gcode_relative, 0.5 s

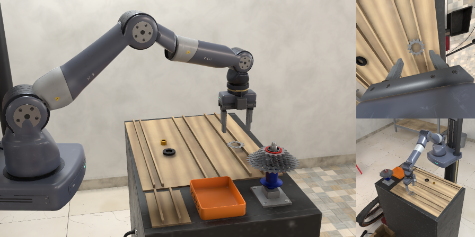R 639 251 84, -1 0 -100, 97 25 -1, 71. Base. Camera 508 -1065 624, -4 93 -36, 100 4 -1

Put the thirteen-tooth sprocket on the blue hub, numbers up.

G91 G1 X-2.8 Y10.7 Z-32.3
